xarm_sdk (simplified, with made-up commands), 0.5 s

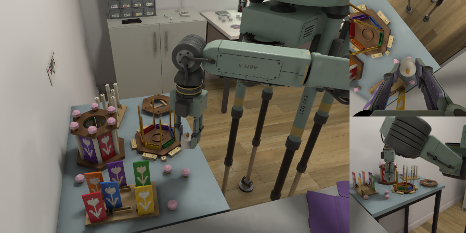R 569 20 143, 0 0 -100, -36 93 0, 36. Base. Camera 958 420 617, -53 -61 -59, -76 66 -1
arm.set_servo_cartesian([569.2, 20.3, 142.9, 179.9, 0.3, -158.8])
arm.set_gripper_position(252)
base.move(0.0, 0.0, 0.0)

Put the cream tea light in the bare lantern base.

arm.set_servo_cartesian([554.6, -104.7, 196.2, 180.3, -0.1, -148.9])
arm.set_gripper_position(0)
base.move(0.0, 0.1, 0.0)
